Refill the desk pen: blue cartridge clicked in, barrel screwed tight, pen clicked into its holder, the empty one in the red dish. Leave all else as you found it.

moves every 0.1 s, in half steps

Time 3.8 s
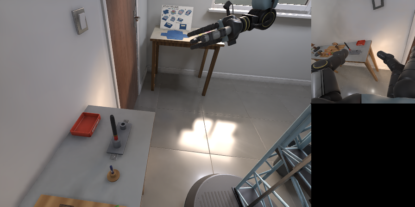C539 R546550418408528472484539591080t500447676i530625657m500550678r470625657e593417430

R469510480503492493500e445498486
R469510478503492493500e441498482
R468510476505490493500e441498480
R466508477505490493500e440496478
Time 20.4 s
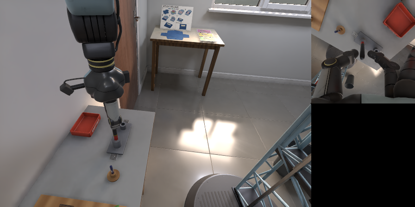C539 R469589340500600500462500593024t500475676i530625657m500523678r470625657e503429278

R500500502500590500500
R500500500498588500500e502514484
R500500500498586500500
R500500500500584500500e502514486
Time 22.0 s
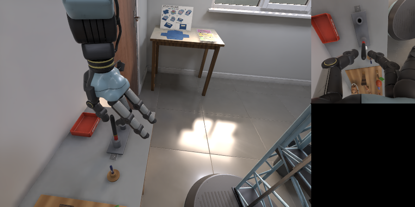C539 R469589340500600500593500464024t500475676i530625657m500523678r470625657e504437268

hold
hold
Rt500502500m500499500
Rt500505500m500495500
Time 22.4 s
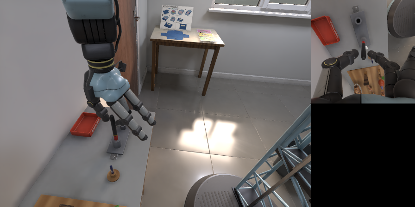C539 R469589340500600500592500461023t500476676i530625657m500522678r470625657e504437268

Rt500505500
Rt500505500m500495500
Rt500505500m500495500
Rt500505500m500495500
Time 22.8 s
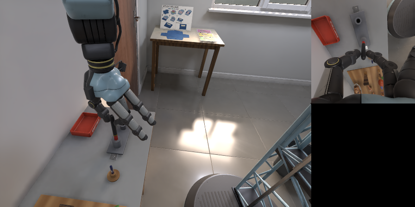C539 R469589340500600500592500461012t500482676i530625657m500517678r470625657e504437268

Rt500505500m500501500
R500500502500496500500t500502499m500496498
R500500502500476500500t500504498i500498502m500490496r500498502e500500500
R500500500500454500500t500507496i500493506m500484494r500493506
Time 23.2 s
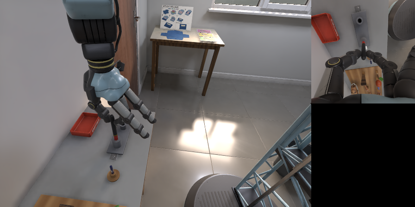C539 R469589340500600500596500471010t500483676i530624658m500516678r470624658e504437268

R500500500500430500500t500509496i500491508m500484494r500491508e491460548
R500498502500414500500i500491507r500491507e485424593
R499498504500408500500i500492506r500492506e486410623
R498496502500406500500i500493505r500493505e492430608
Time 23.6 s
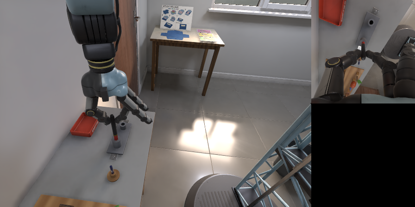C539 R469590341500600500595500530009t500483675i530610669m500515678r470610669e502425284

R498496500500406500500
R498496500500406500500
R498496502500406500500
R498496502500404502500
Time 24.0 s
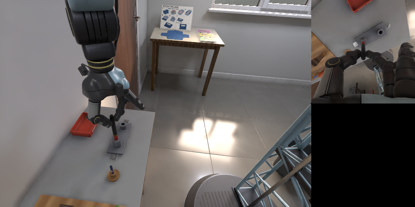C539 R469589340500600500556499583009t500483676i530606671m500515678r470606671e501418297

R498496502500402502500
R498496502500402500500e503480548
R499496504500402500500
R498496502500402500500
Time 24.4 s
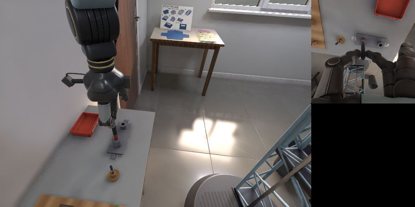C539 R469589340500600500489500599009t500483676i530606672m500515678r470606672e502414307

R499496504500402500500
R498496502500402500500
R498496502500402500500
R498496502500402500500
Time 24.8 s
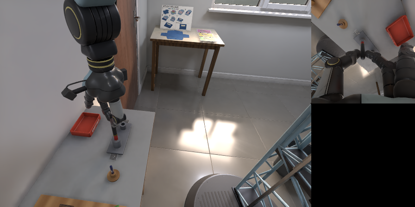C539 R469589340500600500428500569009t500482676i530606672m500514678r470606672e502411318

R498496502500402500500
R498496502500404500500
R500496502500404500500
R500496502500402500500i500502499m500488495r500502499
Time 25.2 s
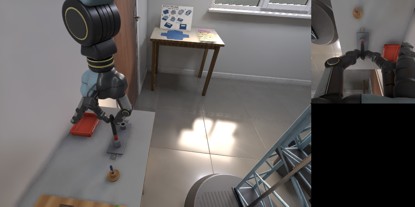C539 R469589340500600500400500507009t500482676i530606672m500514678r470606672e503410327

R498496502500402502500
R498496502500402502500
R500496502502402500500
R501496504502402500500
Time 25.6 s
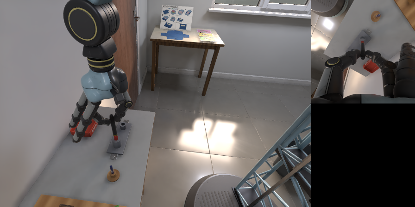C539 R469589340500600500419500441009t500482676i530608670m500514678r470608670e505410334

R498496502502402500500e506498525
R499496504500402500500
R499496504500412500500
R499496504502430500500
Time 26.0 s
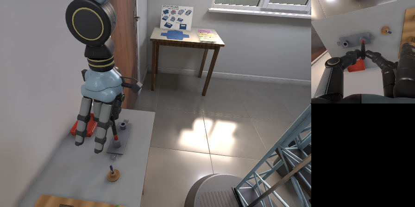C539 R469589340500600499472499404009t500483676i530608670m500515678r470608670e506410341

R500498502502456500500
hold
R500498502500496500500
hold
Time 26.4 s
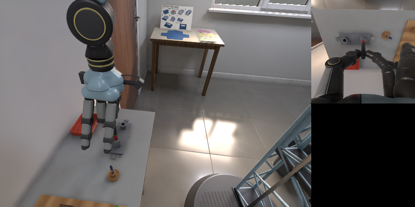C539 R469589340500600500486500401009t500483676i530608670m500516678r470608670e506410343

hold
Rt500506498m500490497
Rt500501499m500498499
Rt500499500m500501500
R500498502500506500500
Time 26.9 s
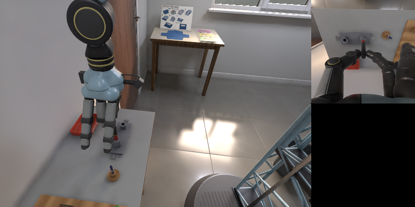C539 R469589340500600500486500401011t500483676i530608670m500517679r470608670e506410343

R502500500500526500500t500498500
R502500500500548500500m500500499
R502502500500572498500t500496500m500503499
R500500500500590498500t500494500i500507495m500505499r500507495
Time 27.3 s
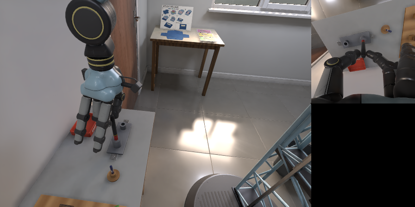C539 R469589341500600500457500410014t500481676i530608670m500518678r470608670e506409340

R500500500500598500500i500512491m500505500r500512491
R500500500500598500500i500512491m500503500r500512491
R502500500500598500500i500509492r500509492
R502500500498598500500
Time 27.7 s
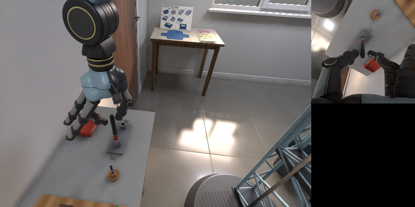C539 R469589341500600500409500459023t500476676i530619662m500523678r470619662e504409333

R500500500498596500500i500505496r500505496e494502460
R500500502500596498500i500505496r500505496
R500500498500596498500
R500500498500598500500i500504496r500504496
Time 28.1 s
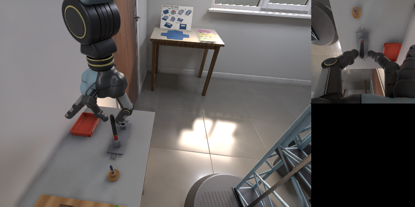C539 R469589341500600500404500527024t500476676i530622659m500523678r470622659e503410324

R502500500500598500500
R500500500500596500500
R500500498500596500500
R500500500500598500500
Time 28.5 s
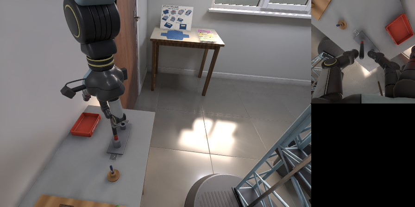C539 R469589340500600500444500583024t500476676i530624657m500523678r470624657e502411315

R502500502500598500500
R502500500500596500500
R500500498500596500500
R500500498500598500500
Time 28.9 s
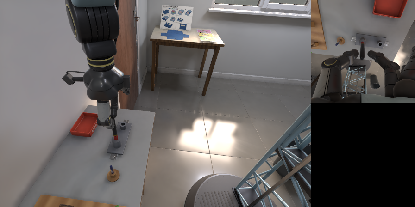C539 R469589341500600500510500599024t500476676i530625657m500523678r470625657e502414305

R500500500500598500500
R502502500500596500500
R500502500500594500500
R502500500500594500500
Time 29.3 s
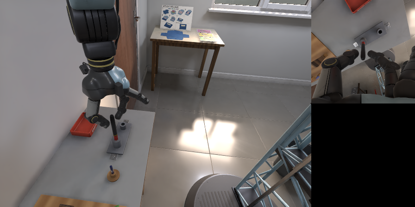C539 R469589341500600500571500570024t500476676i530625657m500523678r470625657e502418295

R500500500500594500500e501524451
R500500500500592500500
R500500498500590500500e502532445
R502500500500590500500
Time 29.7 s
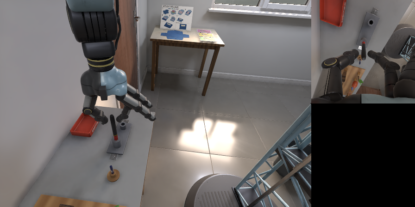C539 R469589341500600500599500511024t500476676i530625657m500523678r470625657e502423286

R500500500500582500500e503524463
R500500502500570500500
R500502500498546500500
R500500500500520500500
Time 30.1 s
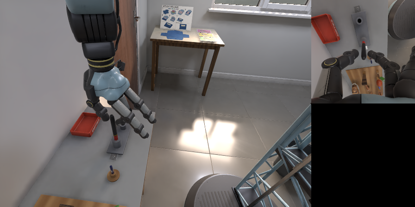C539 R469589340500600500593500463024t500476676i530625657m500523678r470625657e502426280

hold
R500500500500500500500
R500500500
Rt500502500m500498500
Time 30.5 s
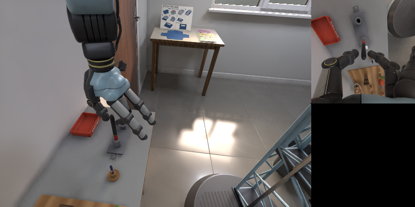C539 R469589340500600500592500461024t500476676i530625657m500523678r470625657e502427280

Rt500504500m500496500
Rt500504500m500496500
Rt500504500m500496500
Rt500504500m500496500
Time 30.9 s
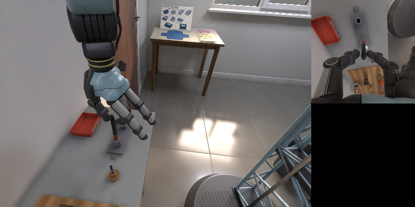C539 R469589340500600500592500461016t500480676i530625657m500519678r470625657e502426280

Rt500504500m500495500
Rt500504500m500501500
Rt500504500m500501500
R500500500500494500500t500502499i500499501m500495498r500499501
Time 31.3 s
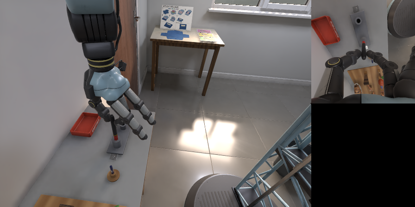C539 R469589340500600500592500461012t500484676i530625657m500519678r470625657e502426280

R500500500500474500500t500504498i500495505m500487496r500495505
R500500500500450500500t500507497i500493506m500482494r500493506
R500498502500428500500i500493506m500485494r500493506e497470547
R500498502500414500500t500509496i500492506m500485494r500492506
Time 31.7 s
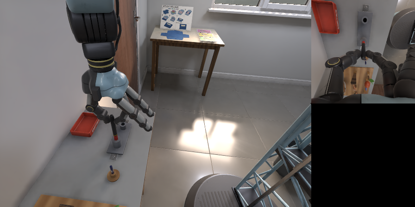C539 R469589340500600500600500499009t500483676i530618663m500516678r470618663e502424285

R498498502500408500500i500492506r500492506
R498498500502406500500i500492506r500492506
R498498500502406502500i500492505r500492505
R500498502500404502500t500508497i500492505r500492505
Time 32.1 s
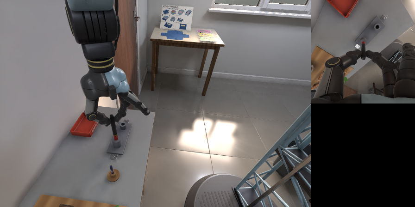C539 R469589340500600501579500561009t500484675i530607670m500516678r470607670e502419294

R501498504500402500500
R498498502500402500500i500494503r500494503
R498498500500402500500
R498496502500402500500i500496502r500496502
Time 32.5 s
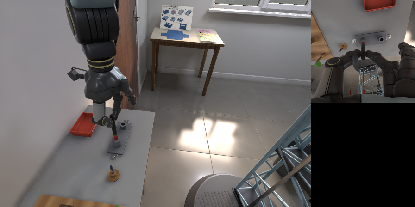C539 R469589340500600500521500598009t500483675i530600674m500515678r470600674e502414305

R499496504500402500500i500496502r500496502
R498498502500402500500
R498498502500402500500
R498498502500402500500i500497501m500487495r500497501
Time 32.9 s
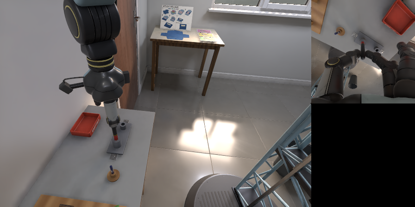C539 R469589340500600500453500588009t500482676i530597675m500514678r470597675e502411316

R498498502500402500500
R500496502500402500500
R498498502500402500500
R498498502500402500500
